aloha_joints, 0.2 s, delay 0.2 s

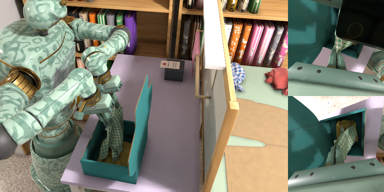R joints 132 67 -102 135 -118 100 129, 427 -253 244, 33 5 -94, -94 3 -33, 4. L joints 107 -12 -79 88 117 -122 48, 430 -154 241, 33 -9 -94, -94 2 -33, 4. Torso joints 250. Base. Camera 663 -865 944, -12 74 -66, 99 16 0
[1.875, -0.213, -1.374, 1.539, 2.048, -2.125, 0.837, 0.03, 2.298, 1.170, -1.780, 2.363, -2.062, 1.742, 2.244, 0.03, 0.250, 0.000, 0.000, 0.000]

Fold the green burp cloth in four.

[1.829, -0.210, -1.393, 1.533, 1.954, -2.104, 0.800, 0.01, 2.248, 1.172, -1.799, 2.360, -2.129, 1.682, 2.272, 0.05, 0.250, 0.000, 0.000, 0.000]
